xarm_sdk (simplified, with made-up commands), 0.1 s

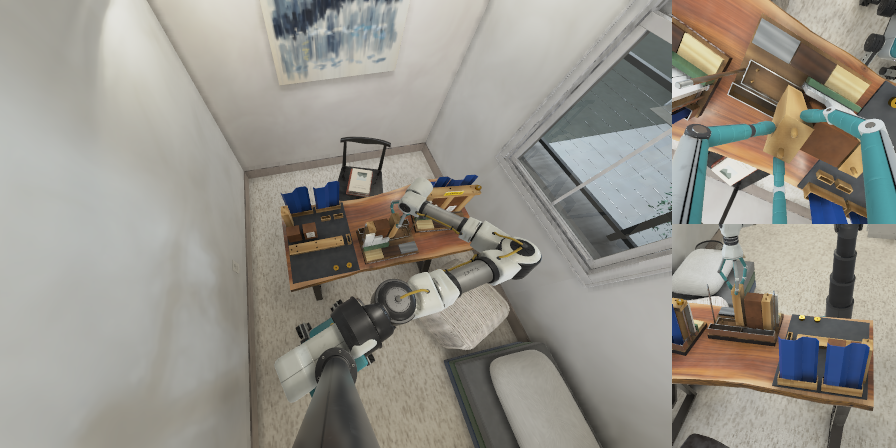R 335 -581 1007, 11 -2 -99, 32 95 2, 46, tips 0 -19 196, 32 10 199, -33 11 199. Base. Camera 27 -45 2011, 39 -22 -89, -50 -86 -1
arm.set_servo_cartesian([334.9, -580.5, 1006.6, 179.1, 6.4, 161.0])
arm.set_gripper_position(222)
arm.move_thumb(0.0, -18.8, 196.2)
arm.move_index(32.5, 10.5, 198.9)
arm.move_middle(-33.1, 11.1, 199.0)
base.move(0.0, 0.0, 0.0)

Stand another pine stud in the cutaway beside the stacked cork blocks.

arm.set_servo_cartesian([335.4, -580.4, 1007.2, 179.0, 6.4, 161.0])
arm.set_gripper_position(152)
arm.move_thumb(0.0, -17.5, 195.6)
arm.move_index(10.1, 5.7, 194.1)
arm.move_middle(-9.3, 6.1, 194.0)
base.move(0.2, 0.1, 0.0)
